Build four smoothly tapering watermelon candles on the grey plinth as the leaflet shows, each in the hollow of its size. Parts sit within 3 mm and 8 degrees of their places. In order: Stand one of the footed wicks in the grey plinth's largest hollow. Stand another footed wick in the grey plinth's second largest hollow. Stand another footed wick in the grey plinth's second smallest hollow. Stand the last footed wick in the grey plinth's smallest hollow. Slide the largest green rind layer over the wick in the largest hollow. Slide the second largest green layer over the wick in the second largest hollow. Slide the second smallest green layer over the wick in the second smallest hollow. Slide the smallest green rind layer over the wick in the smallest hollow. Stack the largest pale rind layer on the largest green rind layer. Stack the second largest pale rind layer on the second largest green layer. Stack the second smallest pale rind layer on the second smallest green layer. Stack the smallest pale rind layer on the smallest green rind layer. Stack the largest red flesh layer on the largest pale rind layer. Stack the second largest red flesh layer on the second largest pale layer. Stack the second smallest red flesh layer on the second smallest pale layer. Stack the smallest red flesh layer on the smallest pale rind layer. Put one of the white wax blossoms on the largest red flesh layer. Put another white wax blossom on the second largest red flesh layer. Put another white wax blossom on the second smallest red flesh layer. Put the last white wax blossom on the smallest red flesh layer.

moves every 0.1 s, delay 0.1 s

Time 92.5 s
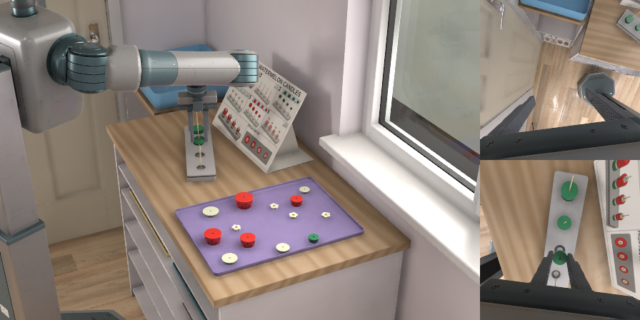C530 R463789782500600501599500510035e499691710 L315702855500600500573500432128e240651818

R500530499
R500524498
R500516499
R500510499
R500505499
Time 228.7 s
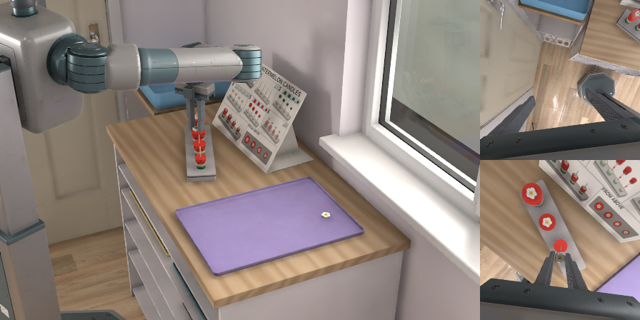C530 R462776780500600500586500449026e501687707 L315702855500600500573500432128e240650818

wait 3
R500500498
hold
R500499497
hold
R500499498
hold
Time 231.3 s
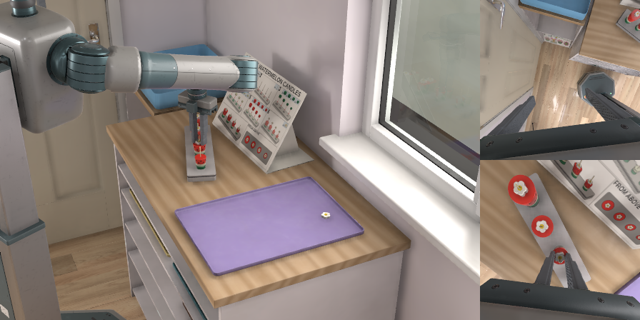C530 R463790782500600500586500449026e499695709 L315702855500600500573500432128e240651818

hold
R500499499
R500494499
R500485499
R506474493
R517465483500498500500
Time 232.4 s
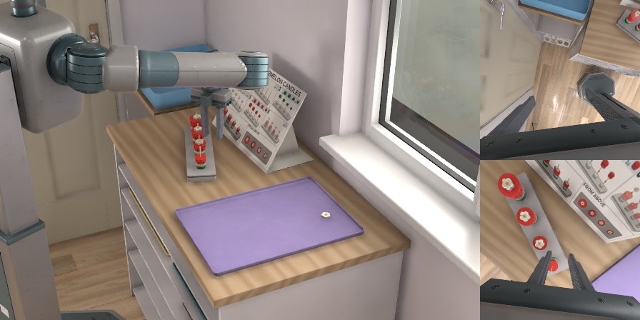C530 R478779769500600501589500455042e506687695 L315702855500600500573500432128e240651818

R553510450500488500500
R553511450500488500500
R553511449500488500500
R553511449500488500500
R554511449500489500500
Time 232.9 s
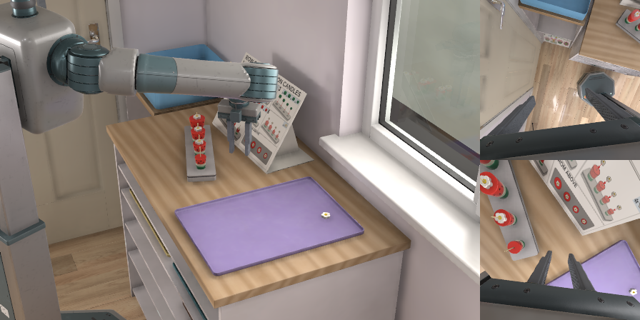C530 R500783750500600501596500471042e511685672 L315702855500600500573500432128e240651818

R554511450500489500500e499497459
R554511450500488499500e498497463
R554511450500488499500e497497467
R553511450500488499500
R553511450500488500500
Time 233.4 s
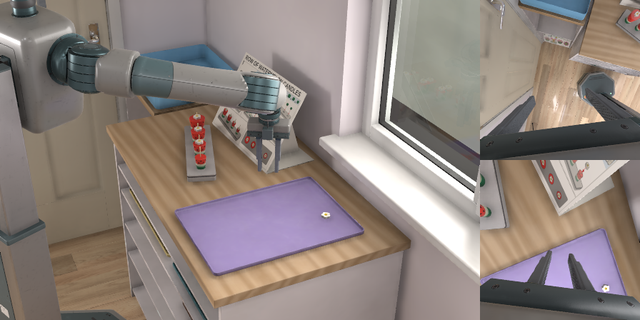C530 R525789728500600501599500490042e510685651 L315702855500600500573500432128e240650818

R553511450500488500500
R553511450500489499500
R554510451500490499500
R552510451500491499500
R551510452
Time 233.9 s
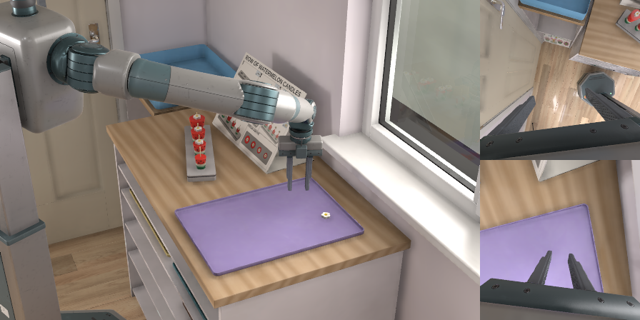C530 R548794708499600501600501505042e509687643 L315702855500600500573500432128e240650818

R545511457500496499500
R537511466
R525512476
R515511486
R508509492
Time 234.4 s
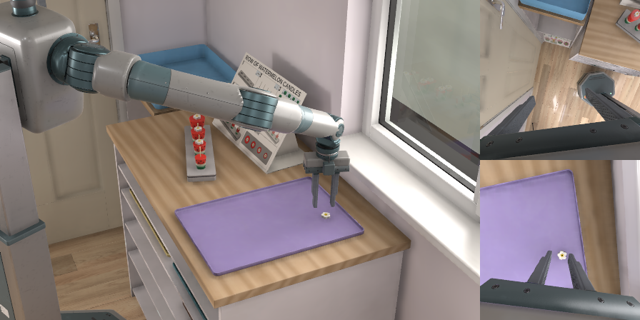C530 R563799695499600501600501509042e508691643 L315702855500600500573500432128e240650818

R503506496
R501504498
hold
hold
hold
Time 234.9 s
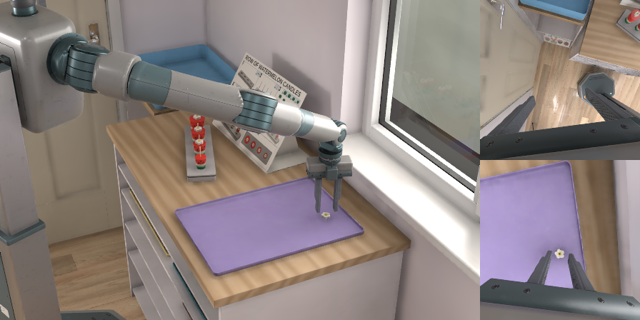C530 R564801694500600501600500509042e508692644 L315702855500600500573500432128e240650818

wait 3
R498498500
hold
hold
R499499500
Re502498505
hold
hold
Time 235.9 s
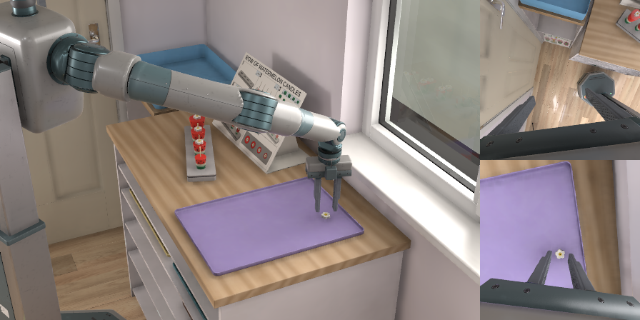C530 R563801694500600500600500509042e508692644 L315702855500600500573500432128e240650818

R499505499500501500500
R499510499500502500500
R499514498
R499514499
R499511500
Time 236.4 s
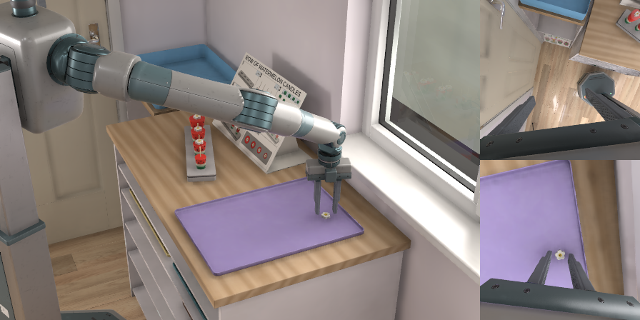C530 R563804694500600500600500507042e508693645 L315702855500600500573500432128e240651818

R499508500
hold
hold
hold
R500499499500500500477
hold
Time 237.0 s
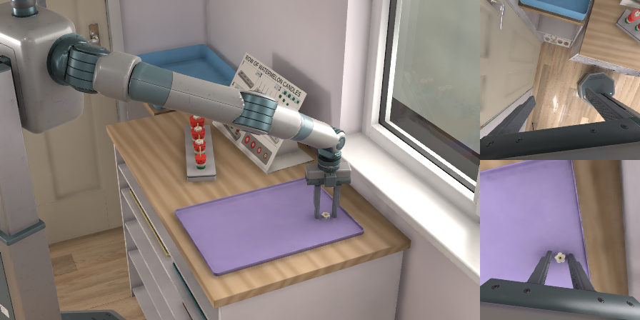C530 R563807694500600500600500507042e508695647 L315702855500600500573500432128e240651818

hold
hold
R499497500
R498490500
R495482502
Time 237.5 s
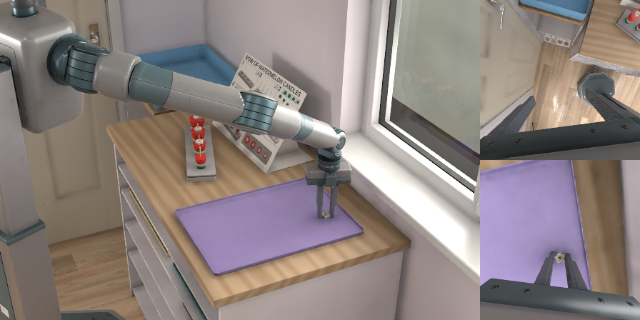C530 R563807694500600500600500507026e508695647 L315702855500600500573500432128e240651818

R483475510
R468473520
R455475529
R447479534
R443482536
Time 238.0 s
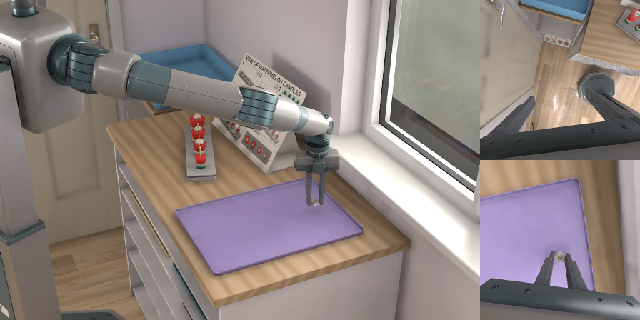C530 R553797701501600500600499507026e508689641 L315702855500600500573500432128e240651818

R442483538e503491506
R442483537500499501500e503492508
R442483538e504492513
R442483537e504496516
R443483537e505495522
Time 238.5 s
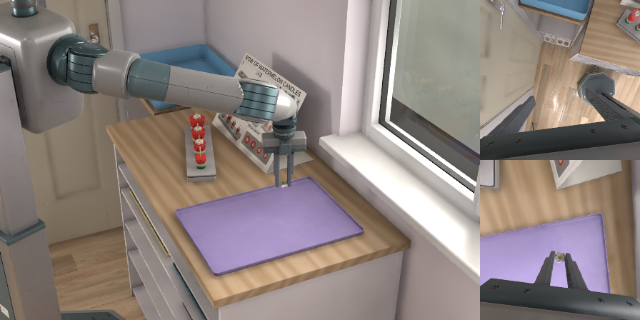C530 R529791716501600500600499508026e509684642 L315702855500600500573500432128e240651818

R443483538500499501500
R443483538
R442483538
R442484537
R442484537500499500500
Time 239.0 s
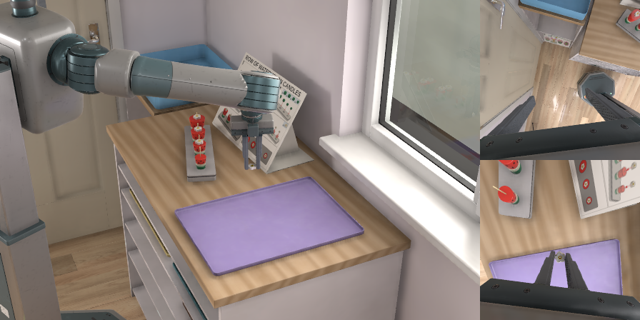C530 R505784732500600500600500508026e511683652 L315702855500600500573500432128e240651818

R443484537e502500545
R443483537e501498548
R444483537e499498551
R445484535e497499551
R448486533e495501550
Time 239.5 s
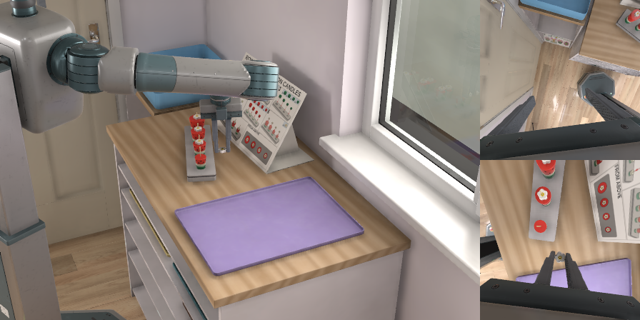C530 R479777749501600500600499509026e511683674 L315702855500600500573500432128e240651818

R457490527e494503543
R467495521e495502533
R479501513
R487505507
R494506502
